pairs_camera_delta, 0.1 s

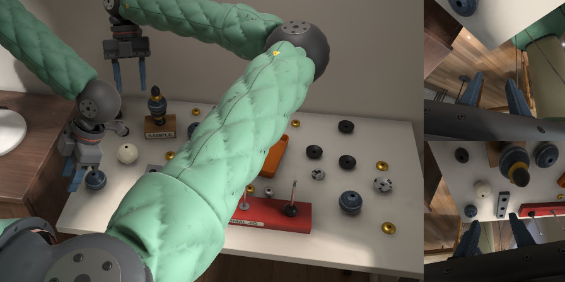R -205 -139 1143, 7 96 27, 100 -8 5, 49. L -314 84 991, -42 78 47, 46 63 -63, 40. Base. Camera 913, -2 -70 -71

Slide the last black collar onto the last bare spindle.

R: position x=-40 y=-4 z=+30 rotation rx=+0.1 ry=-3.5 rz=-3.7 | L: position x=+0 y=+0 z=+0
